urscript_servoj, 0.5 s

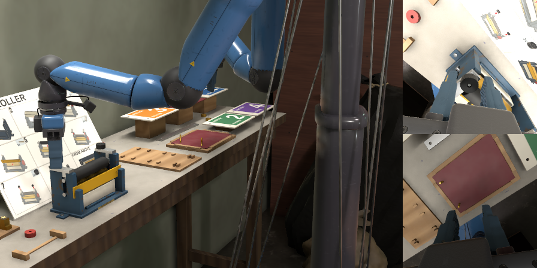R joints 51 -8 128 1 -112 -5, 277 -455 195, 9 -10 -99, -71 -70 0, 36. L joints -6 23 78 0 -101 23, 572 160 136, 0 0 -100, 28 -96 0, 36. Torso joints 828. Camera 38 1598 624, 12 -96 -27, -99 -12 0
servoj([0.8897, -0.1387, 2.2384, 0.0095, -1.9621, -0.0912]) # right
rq_move(158) # right
servoj([-0.1125, 0.4018, 1.3672, -0.0021, -1.7656, 0.3929]) # left
rq_move(157) # left
set_torso([0.828])

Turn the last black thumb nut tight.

servoj([0.8909, -0.1392, 2.2390, 0.0099, -1.9621, -0.0921]) # right
servoj([-0.1128, 0.3991, 1.3735, -0.0026, -1.7693, 0.4160]) # left
rq_move(206) # left
